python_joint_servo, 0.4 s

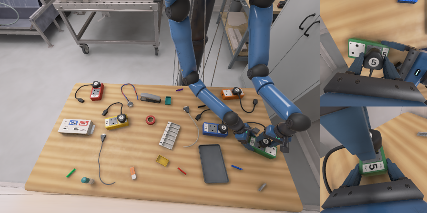R joints -24 21 69 28 -44 144, 638 109 878, 52 59 -62, 75 -67 0, 70. L joints -7 40 64 1 -102 146, 660 137 939, 2 -2 -100, -66 -75 0, 54. Torso joints 716. Base. Camera 786 -441 1701, -52 9 -85, 21 98 -3
right.servo_j([-0.414, 0.366, 1.203, 0.484, -0.775, 2.506])
right.gripper.move(0.070)
left.servo_j([-0.128, 0.696, 1.110, 0.018, -1.778, 2.550])
left.gripper.move(0.054)
torso.move(0.716)
base.move(0.000, 0.000, 0.000)

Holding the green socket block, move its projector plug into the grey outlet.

right.servo_j([-0.412, 0.364, 1.197, 0.494, -0.765, 2.496])
right.gripper.move(0.060)
left.servo_j([-0.131, 0.699, 1.076, 0.018, -1.747, 2.552])
left.gripper.move(0.044)
